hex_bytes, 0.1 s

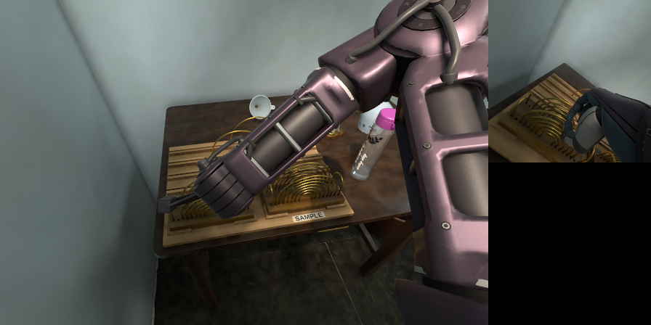R -75 389 289, -13 99 10, -17 -12 98, 0, tips 14 32 90, 16 43 92, 6 37 53, -9 35 47, -18 35 42. Base. Head -12 46. Camera 1246, 0 72 70, 100 0 0

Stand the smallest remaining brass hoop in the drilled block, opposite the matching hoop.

7FD80381A800800800FFF8007F2801802812808800800800800800800800800800800800800800800
